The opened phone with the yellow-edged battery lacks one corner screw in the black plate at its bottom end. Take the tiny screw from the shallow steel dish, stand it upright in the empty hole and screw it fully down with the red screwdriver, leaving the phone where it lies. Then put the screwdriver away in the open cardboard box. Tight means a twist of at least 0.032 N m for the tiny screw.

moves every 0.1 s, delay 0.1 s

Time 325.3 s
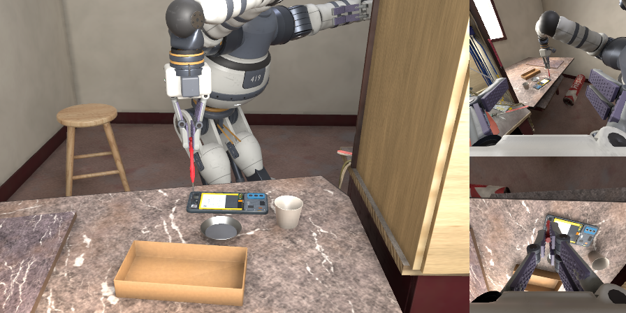C525 R484580450500600500595500532006e524510502 L582532546426507433435516574120e620537651

R501499499499440500500
R501499500500440500500e490485504
R501499500500441500500
R501500500500440500500e487485503
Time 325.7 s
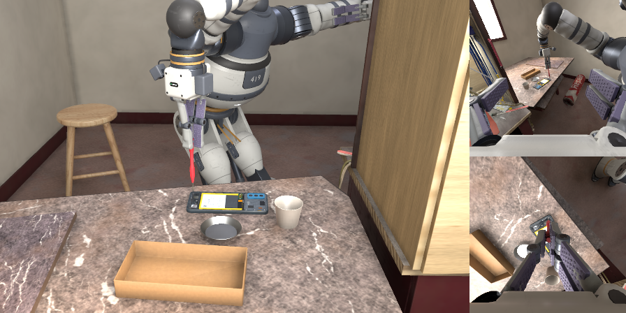C525 R484580449500600500543500590006e520504503 L582532546426507433435516574120e620537651

R501500500500444500500
R500500500500462500500
hold
hold
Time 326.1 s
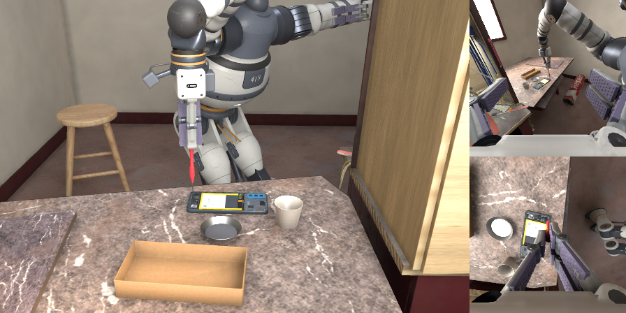C525 R484580449500600500474500596006e515499504 L582532546426507433435516574120e620537651

R500500500500500500500
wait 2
R500501500
R500502501
R500504501
